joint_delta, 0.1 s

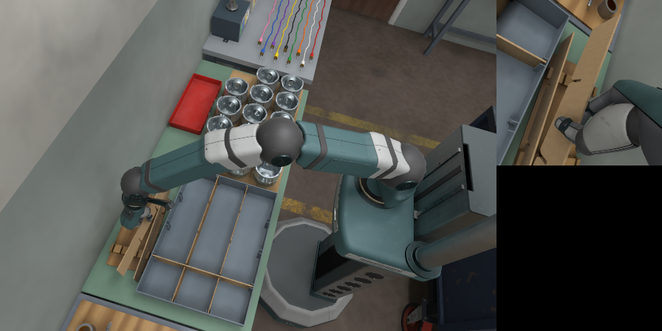R joints -20 66 61 40 -51, 681 206 135, -1 -50 -86, 38 80 -47, 0, tips 40 52 117, 22 43 117, 5 43 114. Torso joints 766. Base. Camera 391 491 1069, 3 -51 -86, -96 -27 12

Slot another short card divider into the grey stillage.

R501448601468638500t487509498i497495497m500500500 B500500500
